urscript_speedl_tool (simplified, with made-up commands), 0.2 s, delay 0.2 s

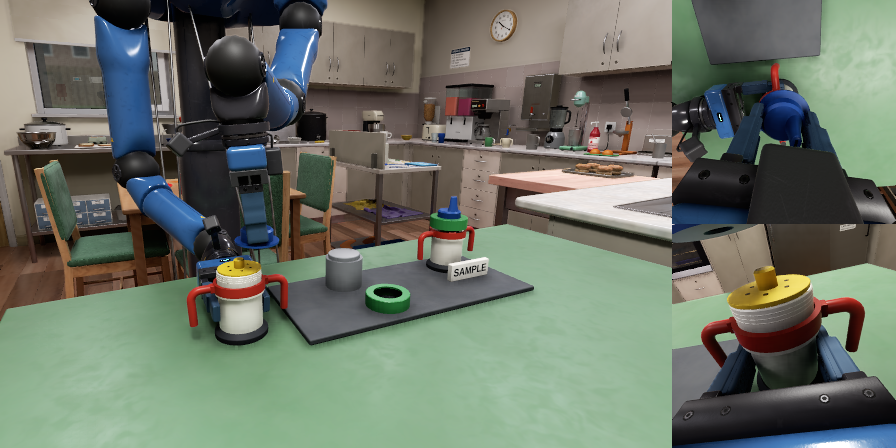R -145 280 575, 44 14 -89, -90 0 -45, 65. L -115 157 575, 8 100 4, 19 3 -98, 47. Camera 326, 0 25 97, 100 -1 0

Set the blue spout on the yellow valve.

right: speedl(in_tool([0.000, 0.000, 0.000, 0.00, 0.00, 0.00]), a=5)
right: rq_move(100)
left: speedl(in_tool([-0.048, -0.020, 0.023, 0.02, 0.06, -0.32]), a=5)
left: rq_move(140)
